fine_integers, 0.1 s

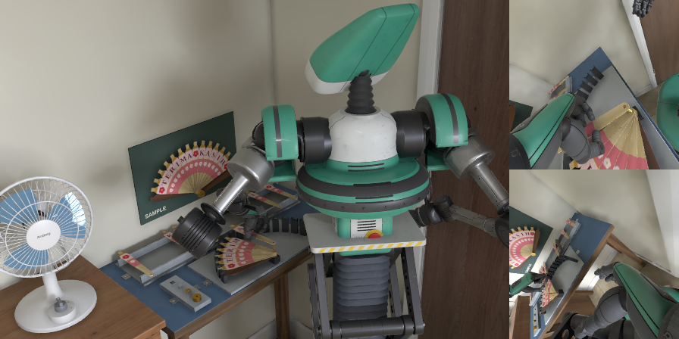R 180 -85 108, -17 96 -23, 85 2 -52, 96, tips 15 -12 123, 21 106 124, 4 106 125, -13 107 122, -28 104 102. L 248 273 64, 3 5 -100, -75 66 1, 10, tips 17 -27 107, 18 -61 107, 7 -44 69, -10 -41 60, -22 -40 55. Base. Camera -1293 283 1015, 91 -1 -42, -4 -100 -6
18021,-8463,10784,-15359,-10209,-5861,9600,1494,-1205,12306,2111,10568,12423,395,10635,12531,-1255,10672,12162,-2816,10437,10222,24817,27290,6377,-12670,28154,542,1023,1722,-2727,10659,1847,-6137,10713,657,-4362,6854,-1020,-4084,6049,-2177,-4043,5507,0,0,0

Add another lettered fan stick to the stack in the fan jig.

18049,-8459,10778,-15364,-10229,-5839,9600,1492,-1200,12307,2112,10562,12425,393,10631,12533,-1256,10666,12164,-2816,10434,10224,24816,27298,6026,-12673,28148,554,814,1773,-2887,10523,1824,-5956,10679,655,-4363,6845,-1028,-4097,6016,-2143,-4042,5510,-6,7,0
